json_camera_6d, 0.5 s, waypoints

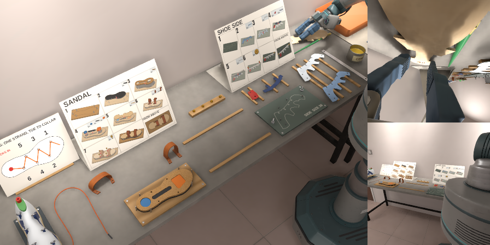R 614 -446 2164, -75 62 25, 25 61 -76, 42. Base. Camera 1354, 0 -66 -75
{"arm": {"position": [0.614, -0.446, 2.164], "rotation": [0.617, 0.502, 0.605, 0.249, 0.605, -0.756], "gripper": 0.042}, "base": [0.000, 0.000, 0.000]}

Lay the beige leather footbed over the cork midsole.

{"arm": {"position": [0.613, -0.442, 2.172], "rotation": [0.617, 0.503, 0.605, 0.246, 0.608, -0.755], "gripper": 0.042}, "base": [0.000, 0.000, 0.000]}
